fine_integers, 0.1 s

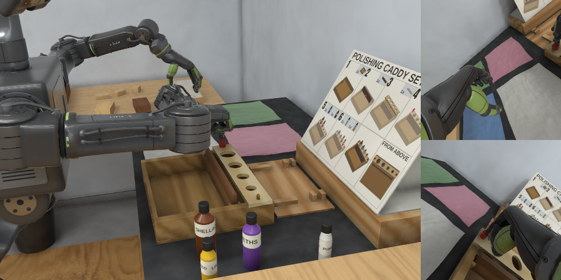R 506 168 106, 30 16 -94, 92 20 33, 0, tips 21 44 80, 17 48 124, 6 43 75, -10 40 66, -22 39 60. L 440 407 189, -1 0 -100, -100 0 1, 65, tips 15 -7 124, 21 -87 125, 4 -87 125, -13 -87 122, -28 -90 109. Base. Camera 244 -988 591, 18 91 -39, 98 -21 -5
50612,16814,10614,18431,23305,4780,0,2067,4403,8020,1750,4754,12430,616,4328,7452,-1006,4022,6622,-2231,3880,5959,44036,40739,18935,22161,-22187,-25,6532,1516,-692,12406,2119,-8712,12517,381,-8735,12516,-1299,-8731,12154,-2807,-8954,10916,0,0,0

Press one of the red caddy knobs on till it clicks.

50569,16762,10321,18432,23304,4777,0,2063,4396,7985,1741,4664,12491,607,4297,7456,-1016,4016,6674,-2195,3888,6023,44043,40743,18931,22172,-22196,-26,6521,1521,-661,12397,2118,-8746,12516,383,-8729,12515,-1296,-8750,12154,-2802,-8952,10920,9,-4,0
